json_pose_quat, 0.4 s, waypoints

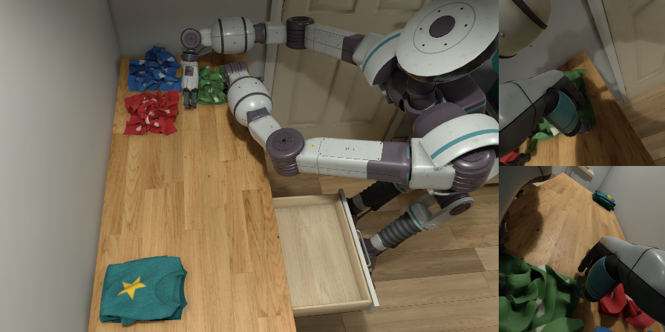R 712 -554 831, -1 0 -100, 31 95 -1, 32, tips 21 32 153, 30 85 155, 6 85 154. L 530 -554 829, -1 0 -100, 3 100 0, 38, tips 21 -29 154, 30 -87 155, 6 -87 155. Base. Camera 801 720 2019, -17 -59 -79, -98 20 5
{"right": {"position": [0.712, -0.554, 0.831], "rotation": [0.005, -0.158, -0.987, 0.003], "gripper": 0.032, "thumb": [0.021, 0.032, 0.153], "index": [0.030, 0.085, 0.155], "middle": [0.006, 0.085, 0.154]}, "left": {"position": [0.530, -0.554, 0.829], "rotation": [0.003, -0.015, -1.000, 0.001], "gripper": 0.038, "thumb": [0.021, -0.029, 0.154], "index": [0.030, -0.087, 0.155], "middle": [0.006, -0.087, 0.155]}, "base": [0.000, 0.000, 0.000]}

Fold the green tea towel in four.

{"right": {"position": [0.712, -0.554, 0.820], "rotation": [0.004, -0.158, -0.987, 0.003], "middle": [0.006, 0.084, 0.154]}, "left": {"position": [0.530, -0.554, 0.821]}}
